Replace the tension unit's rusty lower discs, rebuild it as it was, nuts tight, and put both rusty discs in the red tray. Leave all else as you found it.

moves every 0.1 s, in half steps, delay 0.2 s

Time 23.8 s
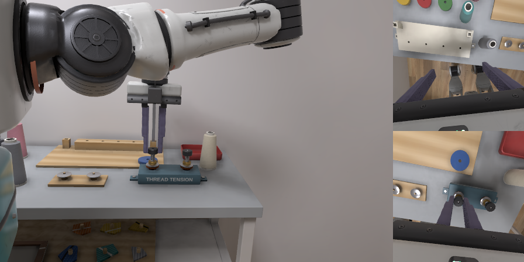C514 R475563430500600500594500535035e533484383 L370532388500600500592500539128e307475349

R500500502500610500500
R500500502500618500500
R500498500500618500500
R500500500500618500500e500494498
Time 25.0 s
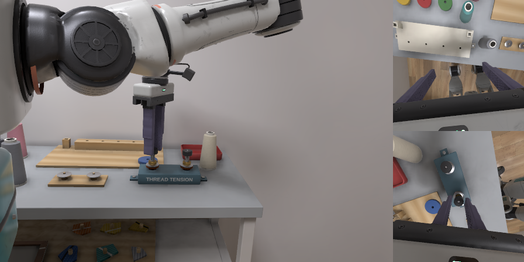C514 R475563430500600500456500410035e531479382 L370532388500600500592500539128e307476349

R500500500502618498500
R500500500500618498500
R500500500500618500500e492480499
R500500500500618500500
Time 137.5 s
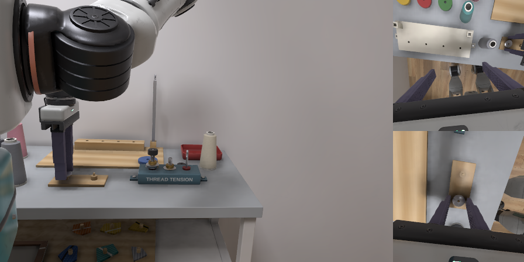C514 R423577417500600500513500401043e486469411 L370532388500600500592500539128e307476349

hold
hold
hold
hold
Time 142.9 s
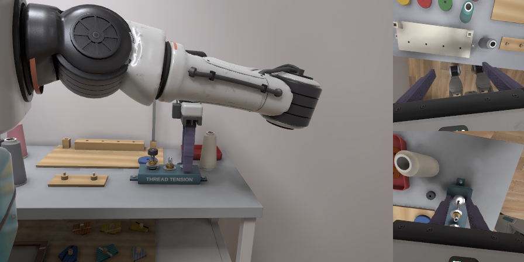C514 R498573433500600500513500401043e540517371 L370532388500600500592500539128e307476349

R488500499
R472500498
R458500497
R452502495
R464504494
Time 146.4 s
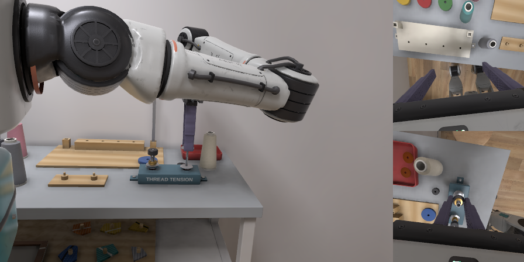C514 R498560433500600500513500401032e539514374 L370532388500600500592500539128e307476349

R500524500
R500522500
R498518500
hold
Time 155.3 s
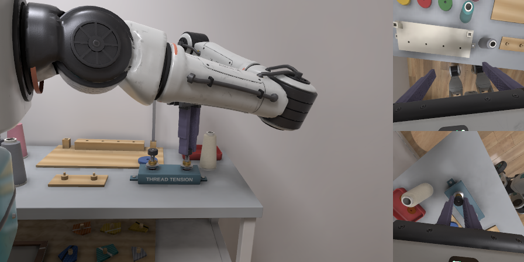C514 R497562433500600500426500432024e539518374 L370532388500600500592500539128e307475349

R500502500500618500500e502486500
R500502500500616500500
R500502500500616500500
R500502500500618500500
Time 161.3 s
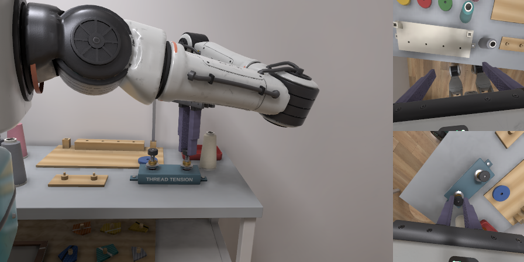C514 R497563433500600500449500586024e539515373 L370532388500600500592500538128e307475349

R500500500500616500511
R500500500500618500500
R500500500498610500500
R500500500498568500500
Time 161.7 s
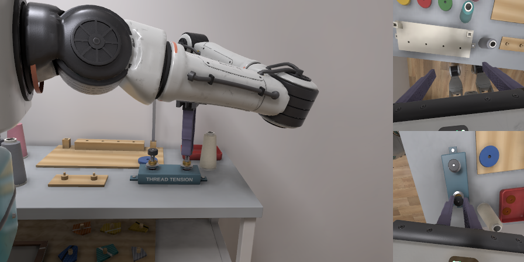C514 R497563433500600500524500597024e539516373 L370532388500600500592500539128e307475349

R500500500500524500500
hold
hold
hold
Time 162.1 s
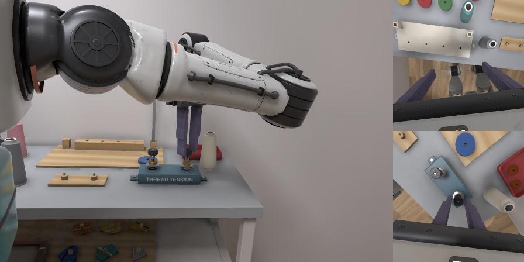C514 R497563433500600500562500579035e539516374 L370532388500600500592500539128e307475349

hold
R500500500500450500500
R500500500500400500500
R500500500500384500500
R500500500500384500500
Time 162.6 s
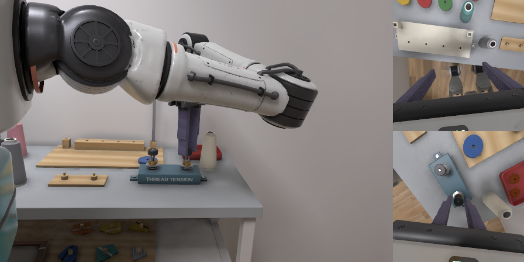C514 R497563433500600500539500592035e539516374 L370532388500600500592500539128e307475349

R500500500500382500500
R500500500500382500500
R500500500500382500500e504494496
R500500500500382500500
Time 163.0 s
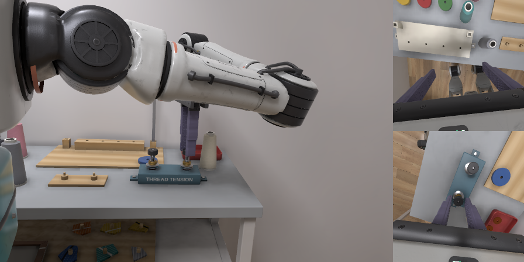C514 R497563433500600500444500583035e539516374 L370532388500600500592500539128e307475349

R500498500500382500500
R500498500500382502500
R500500500500384502500
R500502500500384500500
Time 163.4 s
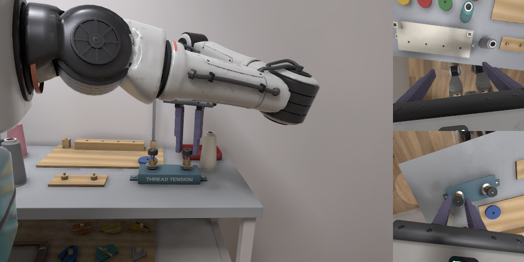C514 R497562433500600500400500507035e539515374 L370532388500600500592500539128e307475349

R500500500500382500500
R500500500500382500500
R500500502500382500500
R500500500500382500500
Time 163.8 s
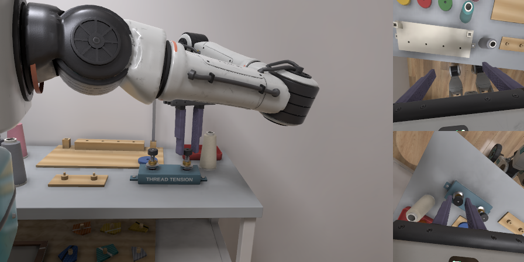C514 R497563433500600500432500427035e539515374 L370532388500600500592500539128e307475349

R500500500500382500500e502496498
R500500500500382502500
R500500500500384500500
R500500500500384500500
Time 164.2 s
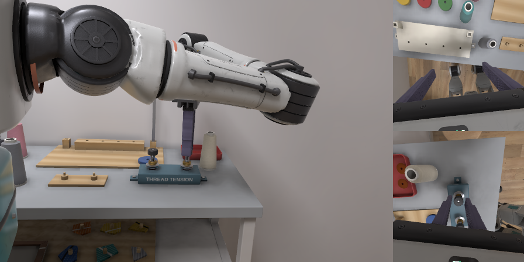C514 R497563433500600500515500401035e539515373 L370532388500600500592500539128e307476349

R500500500500382500500
R502500500500382500500
R502500500500382500500
R500500500500382500478
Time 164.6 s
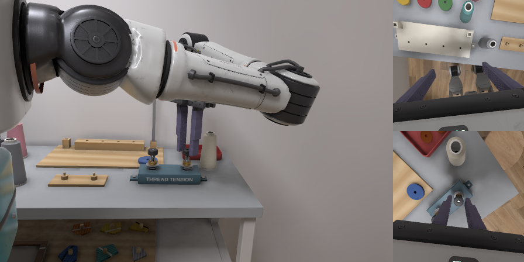C514 R497563433500600500587500450035e539515373 L370532388500600500592500539128e307475349

R500500500500382500500e502488500
R500500500500400500500
R500500500500482500500
R500500500500570498500
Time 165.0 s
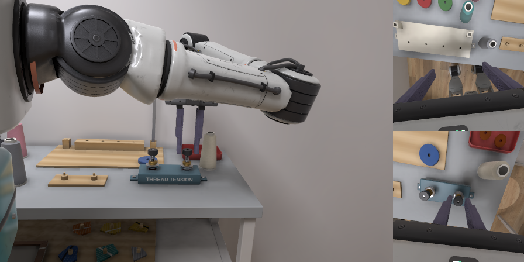C514 R497563433499600500597501525026e539514373 L370533388500600500592500539128e307476349

R500500500500610498500
R500500500500618500500
R500500500500618500500
R500500500500618500500
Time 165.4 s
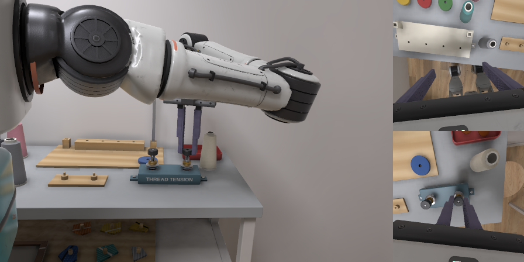C514 R497563433500600500597500475025e539514373 L370532388500600500592500539128e307476349

R500500500500618500500
R500500500500618500500
R500500500500618500500
R500500500500618500500e500494500
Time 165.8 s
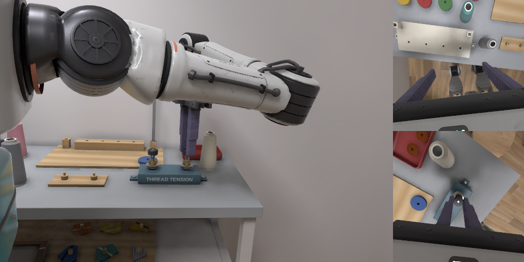C514 R497563433500600500530500405025e539515373 L370532388500600500592500539128e307476349

R500500500500618500500
R500500500500618500500
R500500500500618500500
R500500500500618500500
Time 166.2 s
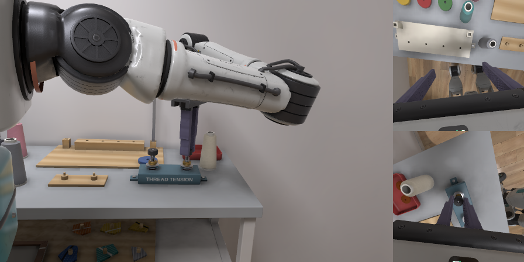C514 R497563433500600500444500417025e539515373 L370532388500600500592500539128e307475349

R500500500500616500500
R500500500500616500500
R500500500500618500500
R500500500500618500500e500494502
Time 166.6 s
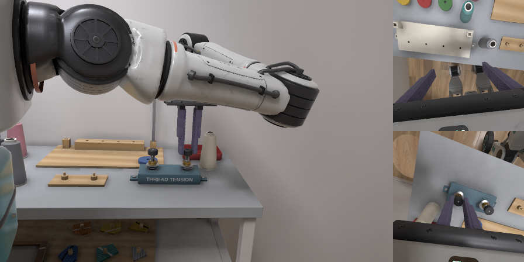C514 R497563433500600500400500491025e539516373 L370532388500600500592500539128e307475349

R500500500500618500500
R500500500500618500500
R500500500500618500500
R500500500500618500500
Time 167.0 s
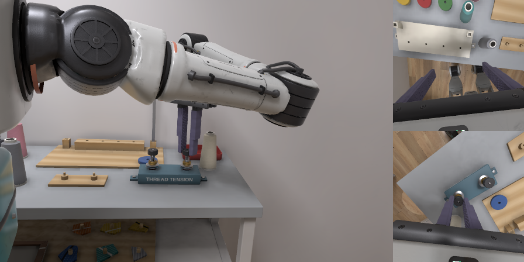C514 R497563433500600500431500572025e539516373 L370532388500600500592500539128e307475349

R500500500500618500500
R500500500500618500510
R500500500500618500500e502496498
R500500500500600500500
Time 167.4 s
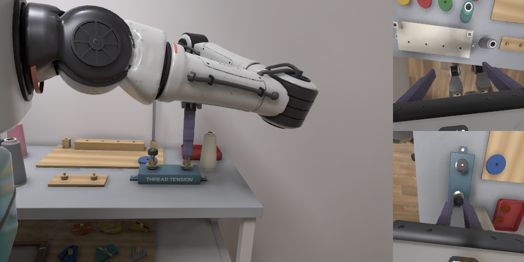C514 R497563433500600500503500600025e539516374 L370532388500600500592500539128e307475349

R500500500500518500500
R500500500500430500500
R500500500500390500500
R500500500500382500500
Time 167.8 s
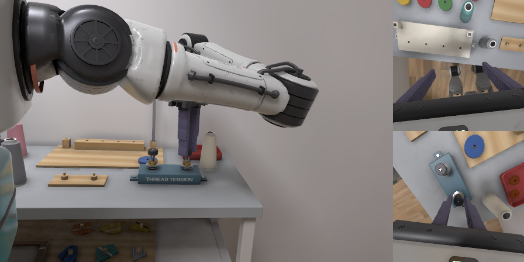C514 R497563433500600500529500596035e539516374 L370532388500600500592500539128e307475349

R500500500500382500500
R500500500500382500500
R500500500500382500500
R500500500500382500500
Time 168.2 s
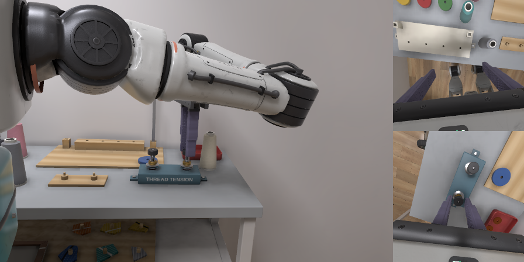C514 R497563433500600500443500582035e539516374 L370532388500600500592500539128e307475349

R500500500500382500500
R500500500500384500500
R500500500500384500500
R500500500500382500500
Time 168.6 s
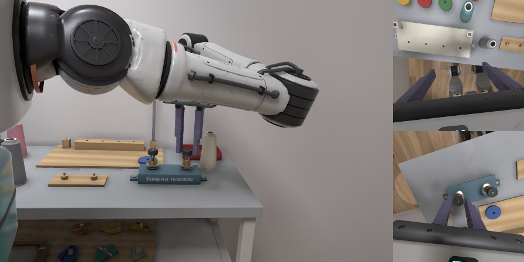C514 R498563433500600500400500507035e539516373 L370532388500600500592500539128e307475349

R500500500500382500500e500492502
R500500500498382500500
R500500500498382500500
R500498500500382502500
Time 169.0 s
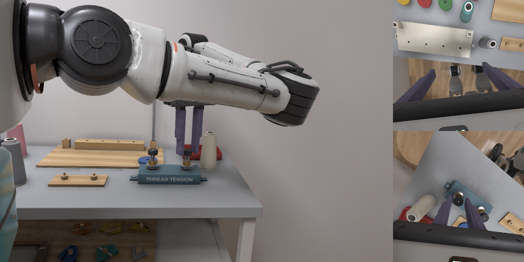C514 R497563433500600500432500427035e539515373 L370533388500600500592500539128e307476349

R500500500500384502500
R500500500500384500500
R500500500500382500500
R500500500500382500500e502494498
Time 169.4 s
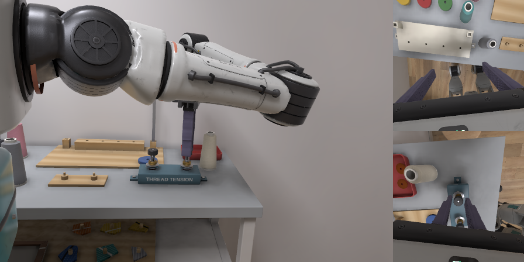C514 R497563433500600500515500401035e539515373 L370532388500600500592500539128e307476349

R500500500500382500500
R500500500500382500500
R500500500500382500500
R500500500500382500478
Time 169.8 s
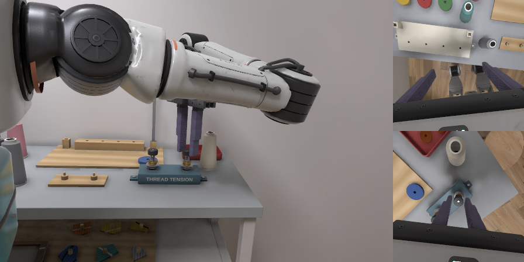C514 R497563433500600500581500441035e539514373 L370532388500600500592500538128e307475349

R500500500500384500500
R500500500500392500500
R500500500500432500500
R500500500500476500500
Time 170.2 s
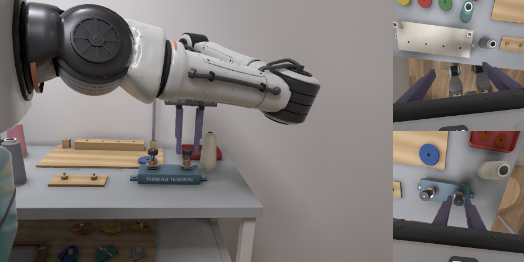C514 R497563433500600500597500525035e539515373 L370532388500600500592500539128e307475349

R500500500
hold
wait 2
R500500500500550500500
R500500500500600500500e502496498
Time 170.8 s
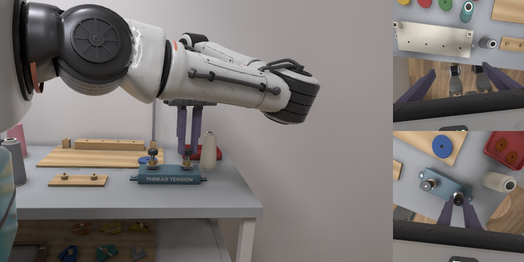C514 R497563433500600500590500544025e539515373 L370532388500600500592500539128e307475349

R500500500500616500500
R500500500500616500500
R500500500500618500500
R500500500500618500500
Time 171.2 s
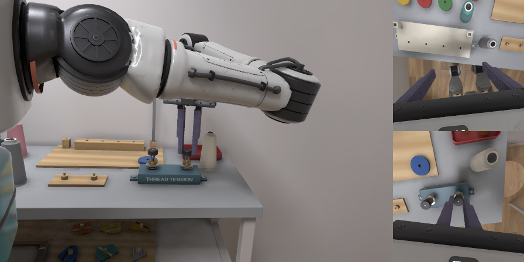C514 R497563433500600500594500465025e539514373 L370532388500600500592500539128e307475349

R500500500500618500500
R500500500500618500500
R500500500500618500500
R500500500500618500500e502496498
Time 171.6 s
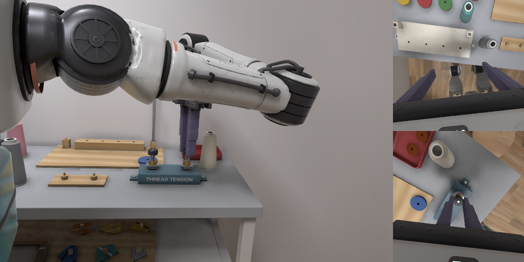C514 R497563433500600500541500409025e539515373 L370532388500600500592500539128e307475349

R500500500500618500500
R500500500500618500500
R500500500500616500500
R500500500500616500500
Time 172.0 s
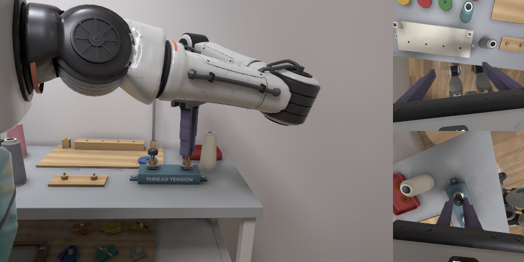C514 R497563433500600500454500411025e539515373 L370532388500600500592500539128e307476349

R500500500500618500500
R500500500500618500500
R500500500500618500500
R500500500500618500500
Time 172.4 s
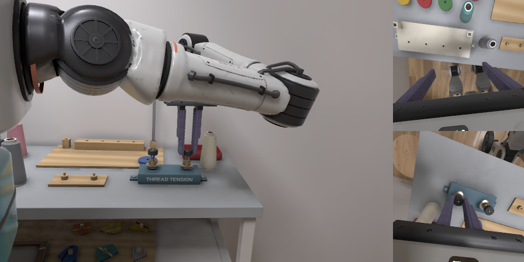C514 R497563433500600501400500491025e539516373 L370532388500600500592500539128e307475349

R500500500500618500500e500492502
R500500500500618500500
R500500500500618500500
R500500500500618500500
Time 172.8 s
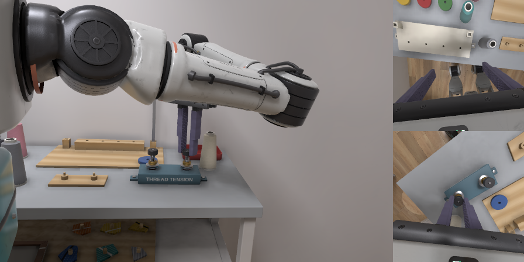C514 R498563433500600500423500564025e539516373 L370532388500600500592500539128e307476349

R500500500500618500500
R500500500500618500510
R500500500500618500500
R500500500500600500500
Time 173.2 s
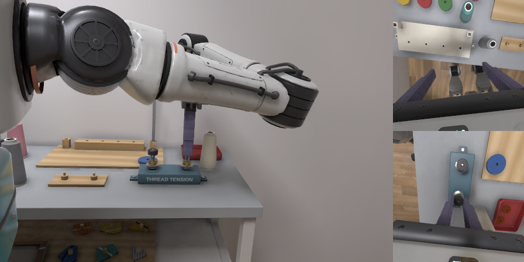C514 R498563433500600500503500600025e539516374 L370532388500600500592500539128e307476349

R500500500500520500500
R500500500500434500500
R500500500500394500500e502488500
R500500500500386500500
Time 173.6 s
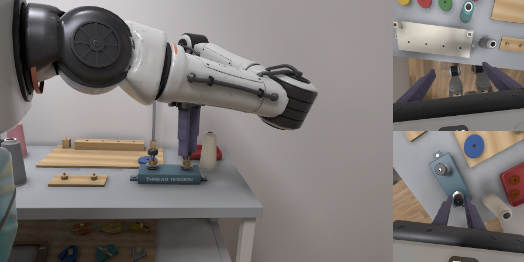C514 R498563433500600500540500592035e539517374 L370532388500600500592500539128e307476349

R500500500500388500500
R500500500500388500500
R500500500500386500500
R500500500500386500500
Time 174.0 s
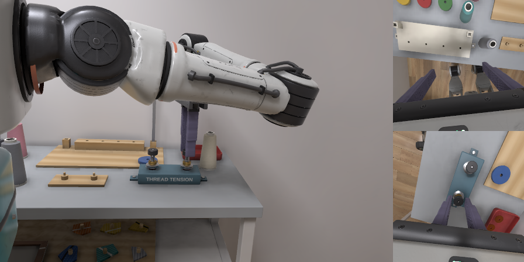C514 R498563433500600500458500591035e539516373 L370532388500600500592500539128e307476349

R500500500500388500500
R500500500500388500500
R500500500500388500500
R500500500500388500500
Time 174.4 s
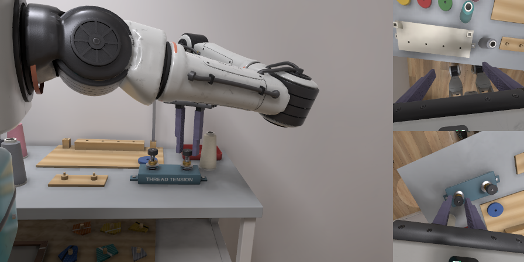C514 R498563433500600500404500527035e539516373 L370532388500600500592500539128e307476349

R500500500498386500500
R500500500498386500500
R500500500500388502500e500494500
R500500500500388502500
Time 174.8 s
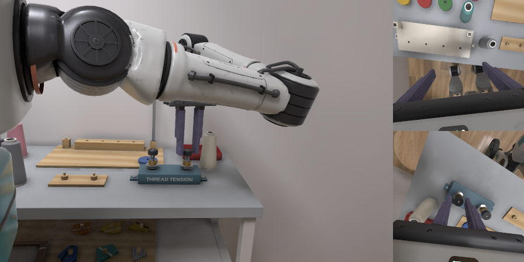C514 R498563433500600500424500435035e539515374 L370532388500600500592500539128e307476349

R500500500500388500500
R500500500500388500500
R500500500500388500500
R500500500500386500500
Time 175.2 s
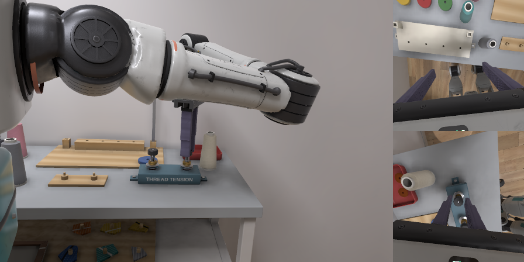C514 R497563433500600500488500401035e539515373 L370532388500600500592500539128e307475349

R500500500500386500500
R500500500500388500478
R500500500500388500500
R500500500500404500500
